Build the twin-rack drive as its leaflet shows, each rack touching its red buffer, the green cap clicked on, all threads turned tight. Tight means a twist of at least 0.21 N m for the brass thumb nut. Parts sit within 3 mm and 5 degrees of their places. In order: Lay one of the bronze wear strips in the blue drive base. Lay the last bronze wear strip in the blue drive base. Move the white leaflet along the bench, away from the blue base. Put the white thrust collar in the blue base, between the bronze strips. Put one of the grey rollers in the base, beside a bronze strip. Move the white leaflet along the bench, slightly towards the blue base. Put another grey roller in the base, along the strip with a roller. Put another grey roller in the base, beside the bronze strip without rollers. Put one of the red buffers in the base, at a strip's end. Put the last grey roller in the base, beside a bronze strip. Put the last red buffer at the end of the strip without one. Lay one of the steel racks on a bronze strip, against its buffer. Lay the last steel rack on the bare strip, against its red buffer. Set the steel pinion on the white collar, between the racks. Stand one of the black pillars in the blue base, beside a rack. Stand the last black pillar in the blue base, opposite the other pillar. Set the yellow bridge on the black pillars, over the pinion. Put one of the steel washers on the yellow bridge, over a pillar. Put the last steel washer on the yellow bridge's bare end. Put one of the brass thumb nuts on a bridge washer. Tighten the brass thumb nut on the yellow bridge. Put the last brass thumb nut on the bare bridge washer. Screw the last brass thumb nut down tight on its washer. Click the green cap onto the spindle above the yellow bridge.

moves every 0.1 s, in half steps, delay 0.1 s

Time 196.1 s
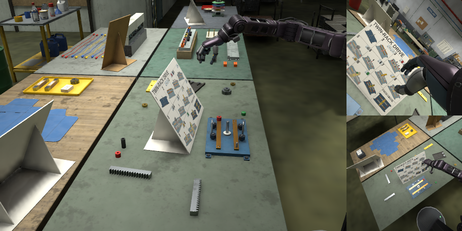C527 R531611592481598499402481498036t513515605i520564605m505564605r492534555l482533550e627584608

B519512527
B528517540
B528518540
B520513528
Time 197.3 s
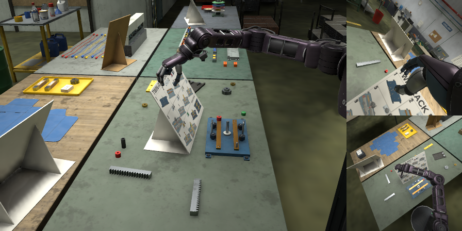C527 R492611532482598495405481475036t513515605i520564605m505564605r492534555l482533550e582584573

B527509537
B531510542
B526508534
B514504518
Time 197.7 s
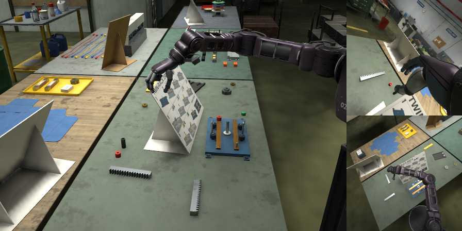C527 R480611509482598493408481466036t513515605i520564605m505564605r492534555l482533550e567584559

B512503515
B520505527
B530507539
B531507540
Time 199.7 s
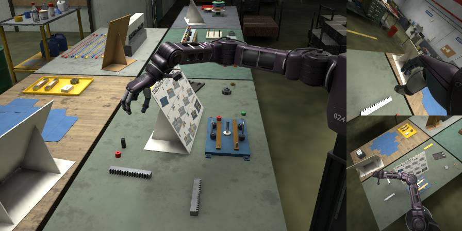C527 R466613477483598491413481454036t513515605i520564605m505564605r492534555l482533550e544586534

R501544498e500546500
R502554497e502552501
R502558497e502554501
R504556498e502554501
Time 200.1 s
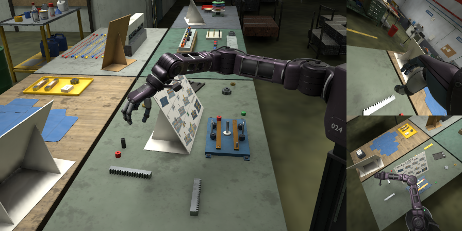C527 R466623476483598491413481454036t513515605i520564605m505564605r492534555l482533550e544595534

R503554500e502554501
R503548500e500550500
R501546498e500548500
R501544498e500548500
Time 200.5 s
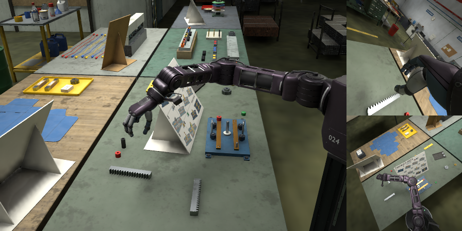C527 R466634477483598491413481454036t513515605i520564605m505564605r492534555l482533550e544606535

R502544497e500548500
R503546500e502548501
R503548500e502548501
R503548500e502550501
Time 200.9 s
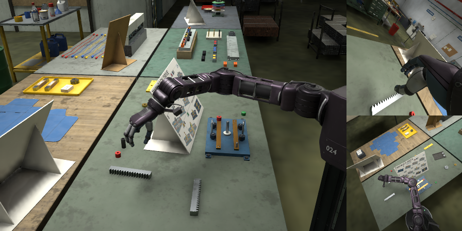C527 R466644477483598491413481454036t513515605i520564605m505564605r492534555l482533550e544615535

R503548500e500550500
R502548497e500550500
R502544497e500548500
R501534498e498544499
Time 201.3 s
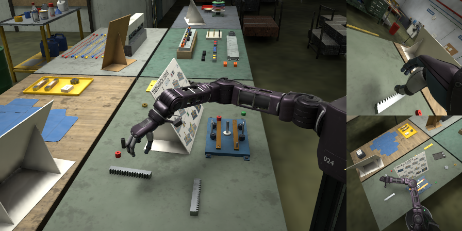C527 R466653476483598491413481454036t513515605i520564605m505564605r492534555l482533550e544625535

R503520500e500532500
R503508500
hold
hold
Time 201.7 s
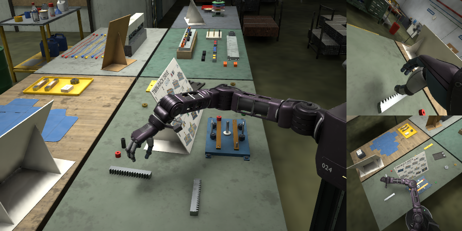C527 R466656476483598491413481454036t513515605i520564605m505564605r492534555l482533550e544629534

hold
hold
R498500506500504500500
R493500515500510500500
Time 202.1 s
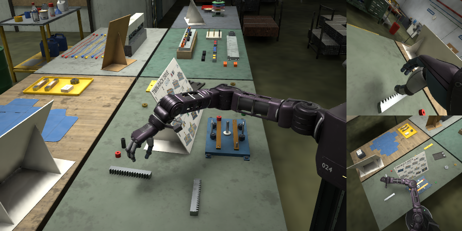C527 R466656477483598491413481455036t513515605i520564605m505564605r492534555l482533550e544629534

R482500532500520500500
R473500547500530500500
R460500567500542500500
R450500583502552501500
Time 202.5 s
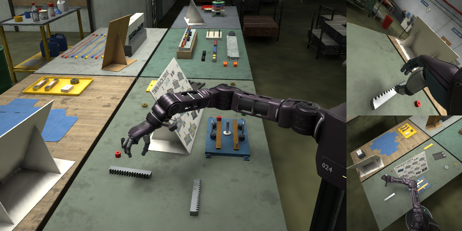C527 R461656486482598494406481473036t513515605i520564605m505564605r492534555l482533550e544629534

R441500594502558501500
R439500600502562501500
R442502597502560501500
R445504589502558501500
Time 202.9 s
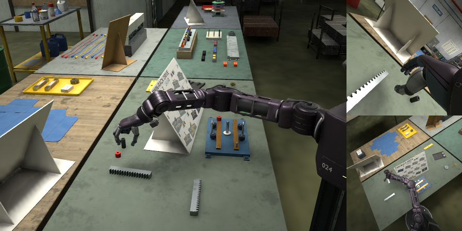C527 R448657506482598502402481512036t513515605i520564605m505564605r492534555l482533550e541629529

R456518572502546501500
R467534555502536501500
R480556535502524501500
R490568520502514501500e490520480
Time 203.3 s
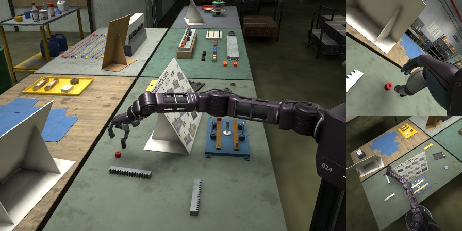C527 R441663518483598506409482537036t513515605i520564605m505564605r492534555l482533550e537630520

R497560508
R500540503
R503518500
R503506500
